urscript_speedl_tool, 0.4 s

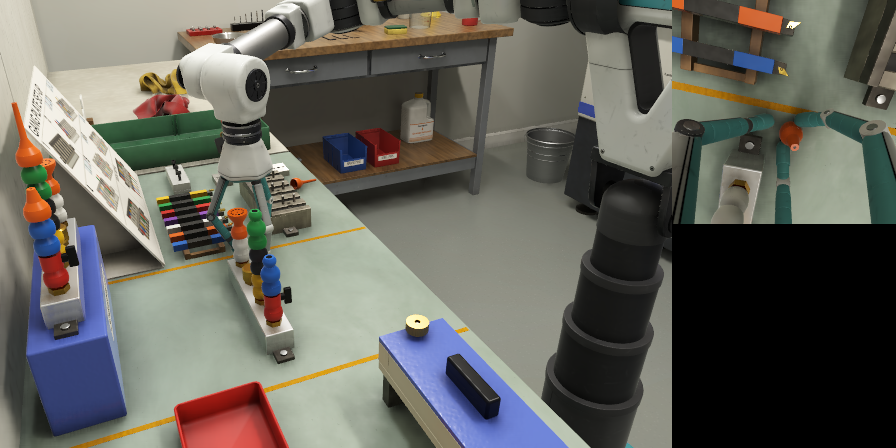R -147 498 839, 0 100 0, 100 0 10, 26, tips 0 -19 199, 17 10 199, -18 9 199. Base. Camera 510, -1 47 88, 100 1 0

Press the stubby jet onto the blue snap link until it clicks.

speedl(in_tool([0.001, -0.001, 0.002, -0.01, -0.01, 0.00]), a=5)
rq_move(202)
set_thumb([0.000, -0.013, 0.003])
set_index([0.013, 0.008, 0.003])
set_middle([-0.010, 0.008, 0.003])
set_base([0.000, 0.000, 0.000])
